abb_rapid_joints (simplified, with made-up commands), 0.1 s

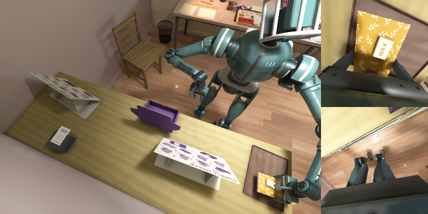R joints 39 59 -48 139 74 -97 70, 298 -190 130, 1 15 -99, -1 -99 -15, 39. L joints 73 48 -82 54 83 -80 -71, 561 435 66, 0 0 -100, -97 -22 0, 105. Torso joints 435. Base. Camera 866 -125 1007, -38 -25 -89, -53 85 -2
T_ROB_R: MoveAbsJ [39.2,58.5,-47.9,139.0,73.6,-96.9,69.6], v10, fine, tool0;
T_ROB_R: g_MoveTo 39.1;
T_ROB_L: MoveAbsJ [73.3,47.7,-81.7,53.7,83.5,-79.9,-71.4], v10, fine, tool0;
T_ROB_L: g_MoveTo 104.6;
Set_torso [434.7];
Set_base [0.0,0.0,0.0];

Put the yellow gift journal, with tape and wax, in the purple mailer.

T_ROB_R: MoveAbsJ [39.1,58.7,-47.8,139.2,73.6,-96.7,69.6], v10, fine, tool0;
T_ROB_L: MoveAbsJ [73.3,50.0,-81.7,61.2,82.9,-80.6,-66.7], v300, fine, tool0;
T_ROB_L: g_MoveTo 94.7;
